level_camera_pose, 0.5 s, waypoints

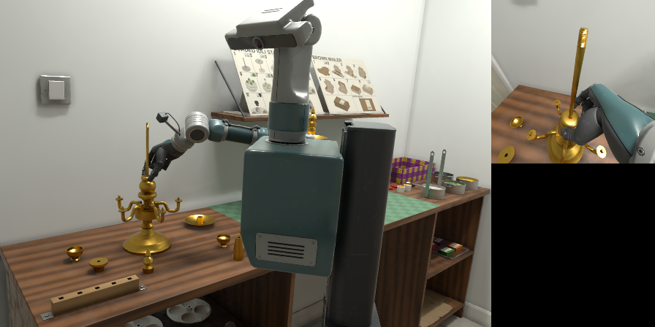R -287 303 1196, -43 86 -26, -54 -1 84, 29, tips 16 15 124, 15 73 126, 7 45 63, -10 42 56, -22 41 51. Base. Camera 534, 1 21 98, 100 -5 0
R428576549457586474446499584029t500500500i500500500m500500500r500500500l500500500 B500500500

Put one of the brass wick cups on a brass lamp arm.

R428575549457586474446498584036t499497500i500509500m500499511r500498507l501497507
